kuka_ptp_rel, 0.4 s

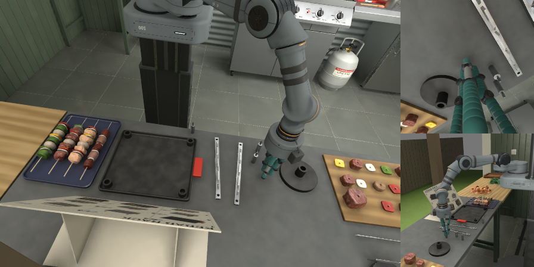R joints -50 -1 81 64 -10 40 40, 449 470 840, 0 0 -100, 0 -100 0, 15. Torso joints 916. Base. Camera 924 232 1499, -68 -1 -73, -12 99 9

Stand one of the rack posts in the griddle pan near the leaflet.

PTP_REL {A1 0.25, A2 -0.16, A3 -5.35, A4 4.90, A5 -0.13, A6 0.47, A7 -0.22}
GRIP(6.6)
